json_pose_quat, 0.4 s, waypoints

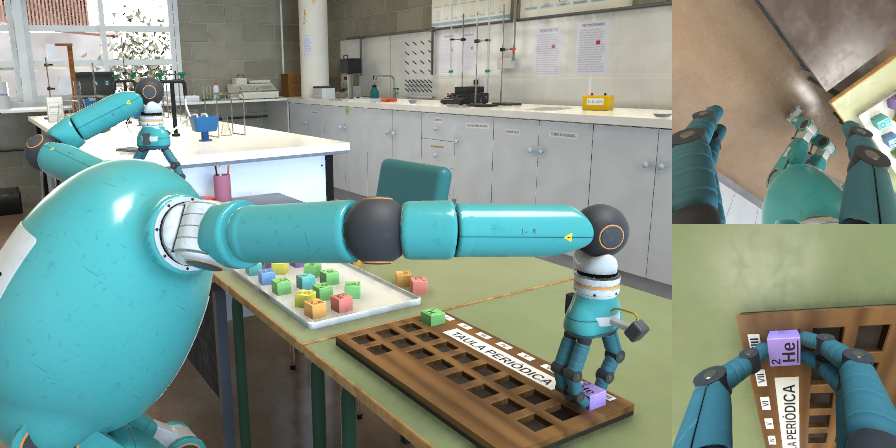R 479 -696 800, 1 0 -100, -100 6 -1, 30, tips 0 -23 145, 12 24 147, -12 24 147. L 221 462 979, -1 1 -100, 69 -72 -1, 126, tips 0 75 145, 12 -74 147, -12 -74 147. Base. Camera -267 -1229 1251, 51 83 -23, 85 -53 -2
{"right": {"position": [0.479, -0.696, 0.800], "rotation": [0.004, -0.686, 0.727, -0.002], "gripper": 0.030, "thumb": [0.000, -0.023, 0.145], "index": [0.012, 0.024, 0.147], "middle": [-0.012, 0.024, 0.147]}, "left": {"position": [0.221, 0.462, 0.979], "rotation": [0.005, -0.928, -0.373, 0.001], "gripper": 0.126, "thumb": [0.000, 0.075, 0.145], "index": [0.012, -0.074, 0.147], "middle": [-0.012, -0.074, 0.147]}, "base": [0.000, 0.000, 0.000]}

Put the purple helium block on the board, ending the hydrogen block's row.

{"right": {"position": [0.479, -0.696, 0.801], "rotation": [0.004, -0.692, 0.722, -0.002], "gripper": 0.037, "thumb": [0.000, -0.027, 0.145], "index": [0.012, 0.027, 0.147], "middle": [-0.012, 0.027, 0.147]}, "left": {"position": [0.222, 0.461, 0.978]}}
